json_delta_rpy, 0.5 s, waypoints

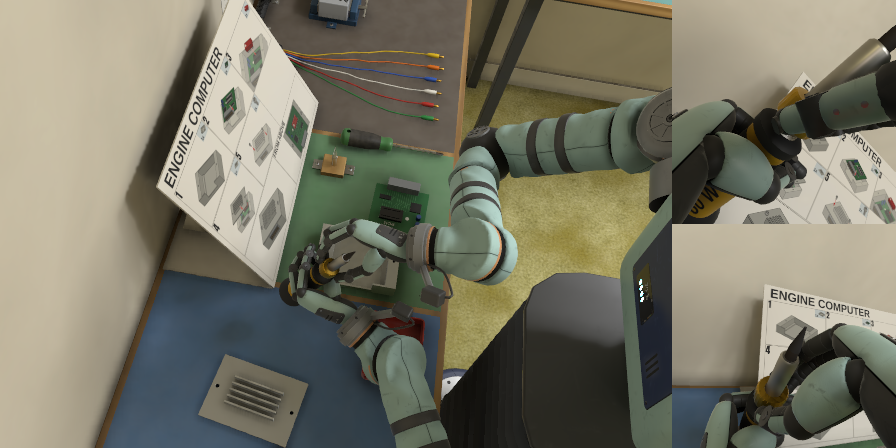R 480 -47 994, 59 32 -74, 75 -55 36, 22, tips 12 21 104, 18 57 105, 3 55 105. L 520 -84 956, 37 -92 13, -91 -39 -15, 0, tips 12 -40 101, 17 -35 102, 3 -37 102. Base. Camera 458 321 1736, 3 -51 -86, -98 -17 6

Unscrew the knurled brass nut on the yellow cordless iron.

{"right": {"position": {"x": 0.0, "y": 1.1, "z": -1.2}, "rotation": {"roll": -8.5, "pitch": 1.7, "yaw": 17.9}, "grip": 0.05, "thumb": {"thumb_x": 1.8, "thumb_y": 13.2, "thumb_z": -3.6}, "index": {"index_x": -1.0, "index_y": -8.7, "index_z": -2.3}, "middle": {"middle_x": 0.0, "middle_y": -4.3, "middle_z": -1.7}}, "left": {"position": {"x": -0.1, "y": -0.7, "z": 0.0}, "rotation": {"roll": 0.1, "pitch": 0.0, "yaw": 0.0}, "thumb": {"thumb_x": 14.8, "thumb_y": -29.6, "thumb_z": -20.9}, "index": {"index_x": -2.9, "index_y": 25.0, "index_z": -19.3}, "middle": {"middle_x": 1.5, "middle_y": 9.0, "middle_z": -5.9}}, "base": {"forward": -0.5, "left": 1.0, "turn_left": 0.0}}
